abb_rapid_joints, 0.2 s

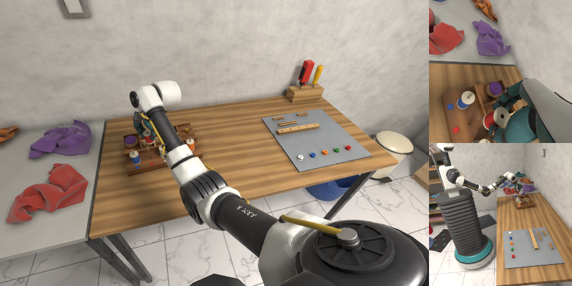R joints 49 2 71 16 -83 -21, 665 -201 942, 1 1 -100, 92 40 1, 24, tips 15 26 124, 24 64 126, 6 65 125, -10 43 56, -22 42 51. Torso joints 348. Base. Head -37 43. Camera 77 -53 1452, 56 -44 -70, -60 -80 2
MoveAbsJ [49.4,1.9,70.6,16.3,-83.1,-21.1], vmax, fine, tool0;
g_MoveTo 24.1;
Set_thumb [14.6,25.7,124.5];
Set_index [23.7,64.3,125.6];
Set_middle [5.9,65.2,124.9];
Set_ring [-10.0,43.0,55.9];
Set_little [-21.8,41.7,50.8];
Set_torso [347.9];
Set_base [0.0,0.0,0.0];
Set_head [-36.8,42.6];

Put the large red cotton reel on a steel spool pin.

MoveAbsJ [49.4,1.9,70.5,16.3,-82.9,-21.1], vmax, fine, tool0;
g_MoveTo 9.1;
Set_thumb [14.9,38.6,121.5];
Set_index [22.7,57.4,123.6];
Set_middle [5.7,60.5,123.2];
Set_ring [-10.2,43.3,55.8];
Set_little [-21.5,41.7,50.8];
Set_base [0.0,-0.1,0.0];
Set_head [-36.7,42.6];
